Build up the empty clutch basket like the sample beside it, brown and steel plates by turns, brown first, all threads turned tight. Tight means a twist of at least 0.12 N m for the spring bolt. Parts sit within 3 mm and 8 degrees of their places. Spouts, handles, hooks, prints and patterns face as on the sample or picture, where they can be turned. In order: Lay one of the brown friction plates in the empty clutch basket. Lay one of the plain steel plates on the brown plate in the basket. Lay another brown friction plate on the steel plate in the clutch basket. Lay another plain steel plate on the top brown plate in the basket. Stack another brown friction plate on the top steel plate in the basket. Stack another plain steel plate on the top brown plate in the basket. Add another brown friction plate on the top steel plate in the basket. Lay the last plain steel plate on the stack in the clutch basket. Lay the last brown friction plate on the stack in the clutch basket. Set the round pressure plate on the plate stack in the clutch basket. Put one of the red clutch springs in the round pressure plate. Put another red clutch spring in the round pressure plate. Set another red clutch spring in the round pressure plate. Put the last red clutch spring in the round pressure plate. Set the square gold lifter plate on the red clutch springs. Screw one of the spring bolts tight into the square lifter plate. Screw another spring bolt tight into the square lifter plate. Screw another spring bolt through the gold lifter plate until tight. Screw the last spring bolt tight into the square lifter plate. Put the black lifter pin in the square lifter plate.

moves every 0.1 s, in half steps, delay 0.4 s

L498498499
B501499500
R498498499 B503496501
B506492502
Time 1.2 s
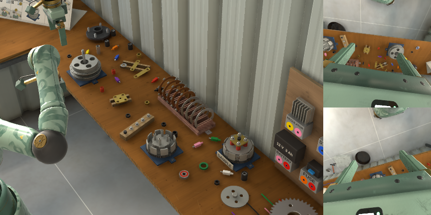C540 R410771564501600500453500588110e421741496 L402752646499600500453500588110e344709687

B509488503
B512484503
B514481504
B517478505
L500500500 B519474506
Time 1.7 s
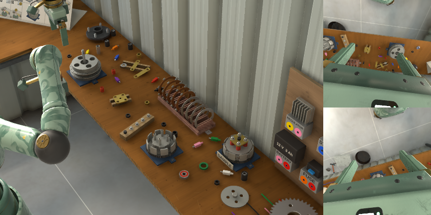C540 R415771563501600500453500588110e425741495 L406752645499600500452500588110e347709686

B521471507
B523470507
B525468507
B526466508
B526465508
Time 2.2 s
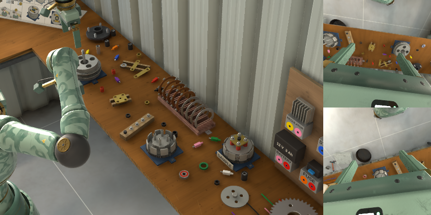C540 R428771558501600500451500587110e441741491 L418752640499600500450500587110e359709680

B527464508
B527464508
B527465508
B526466508
B525466508
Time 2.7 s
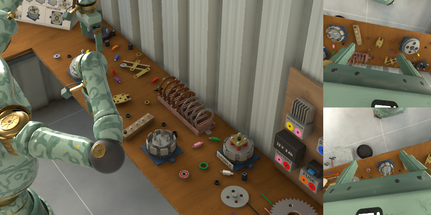C540 R450771552500600500448500586110e465741485 L438752634499600500448500585110e378709672

B524468507
B523470506
B521473506
B518475506
B516478505
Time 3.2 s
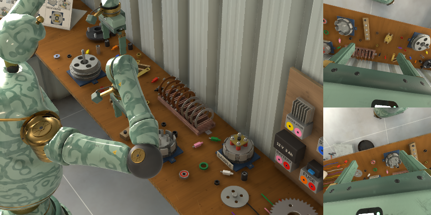C540 R472771547500600500446500584110e489741480 L458752628499600500445500584110e396709664

B514482504
B511486503
B508489503
B505493502
hold
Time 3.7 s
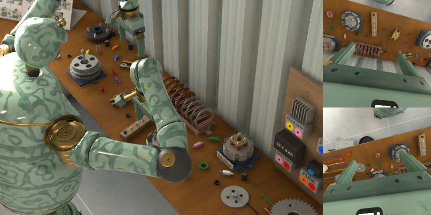C540 R488771543500600500444500583110e505741477 L471752624499600500444500583110e409709659

hold
hold
R504500506493516501500 L503504514499512493500
R513502512488532502500 L512510529499526487500
R515502517486538503500 L518522551498540480500
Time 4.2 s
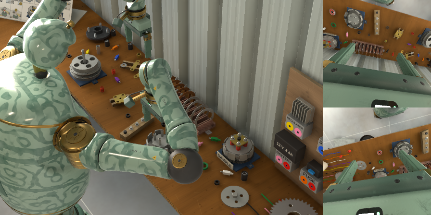C540 R491771543500600500444500583110e509741477 L474752624499600500443500582110e412709658

R513502516484540502500 L523530566493554474500
R514502519480550502500 L524540573493562469500
R519504523477560504500e509480542 L525550577495566465500
R522506526474568505500 L526558575495564465500
R523506529472572506500e507480546 L524564568496560468500
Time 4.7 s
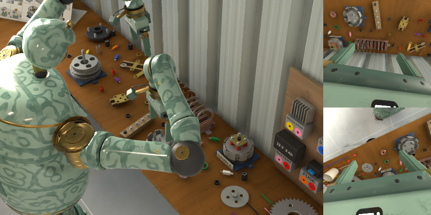C540 R494772546497599490468508594110e512739484 L478757633513599495470509595110e409721669

R524506531470576505500e506480548 L521570560497556471500
R523506533471576503500e505482547 L519576555495552474500
R521508532471576503500e504494543 L516580550496546477500e490548504
R521510534472576506500e503502540 L514584545498542478500e490578494
R522512535472578506500e504510538 L512586539498538478500
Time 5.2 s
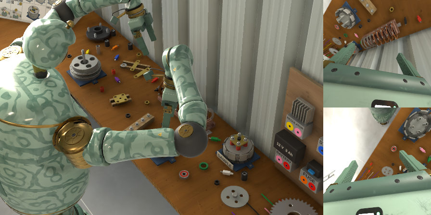C540 R500773553479594473529533590110e514734497 L485773653534591475531515594110e401751680

R524512538471578503500e506520537 L514592536497536481500
R524512538471576503500e507532531 L516590530497534481500
R523514540470576505500 L517592522499532482500
R525516540472576506500 L520586510500528485500
R525518540472578504500 L520582499500522489500
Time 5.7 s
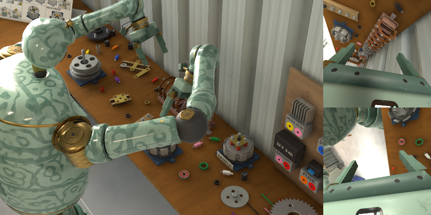C540 R507776563453584472576554536110e515735508 L489796665538582457567508574110e400771678

R526520541471578503500 L518558492500512494500
R526522543470578505500 L513534488500506496500
R526524543470578505500 L506514491501502498500
R528528542471578503500
R530532543471576503500 L501498498
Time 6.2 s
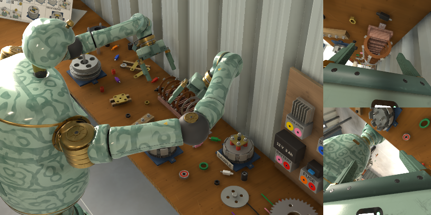C540 R514780575435576492572558462110e517746514 L494819667536577447582501557110e407782671

R531536545472578506500e497554503
R533540546472578504500e495554502
R534544544471578503500e494548500
R534546544471578503500e493542501
R534548544471578503500e491542505
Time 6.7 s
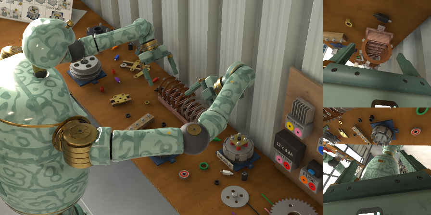C540 R522789587435573520520542411110e516759517 L495821666536577447583500556110e408783670

R533552546471578503500
R531558547471576503500
R523566548475570503500
R518568546478562502500
R507554535485540500500
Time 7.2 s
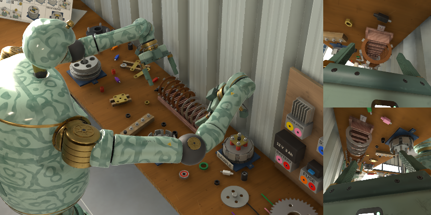C540 R532804600456580540445511417110e514771519 L495821666536577447583500556110e408783670

R500534522494518498500
R496514509
hold
R500498500
hold
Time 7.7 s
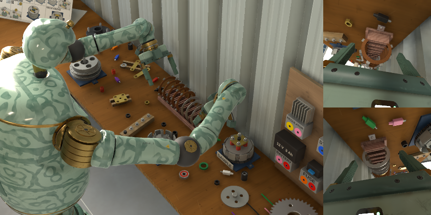C540 R535818609471586543417500444110e511778525 L495821666536577447583500556110e408783670

hold
L502504496
L504512491
L508520486
L511524483
L510522485
